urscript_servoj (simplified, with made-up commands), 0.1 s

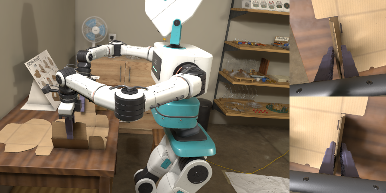R joints 89 36 -90 98 93 -79 67, 475 -102 90, 2 20 -98, -9 -98 -20, 13. L joints 84 40 -84 91 -87 84 -135, 498 156 87, -2 -19 -98, -9 -98 19, 19. Torso joints 329. Base. Camera 371 1118 604, -16 -93 -33, -99 14 9
right: servoj([1.5499, 0.6321, -1.5774, 1.7122, 1.6310, -1.3714, 1.1681])
right: rq_move(229)
left: servoj([1.4701, 0.7019, -1.4711, 1.5960, -1.5117, 1.4677, -2.3499])
left: rq_move(218)
set_torso([0.329])
set_base([0.000, 0.000, 0.0000])

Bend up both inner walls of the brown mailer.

right: servoj([1.5388, 0.6347, -1.5868, 1.7135, 1.6167, -1.3605, 1.1668])
right: rq_move(231)
left: servoj([1.4636, 0.7010, -1.4742, 1.5896, -1.5160, 1.4616, -2.3547])
left: rq_move(232)
set_base([0.000, 0.000, 0.0003])
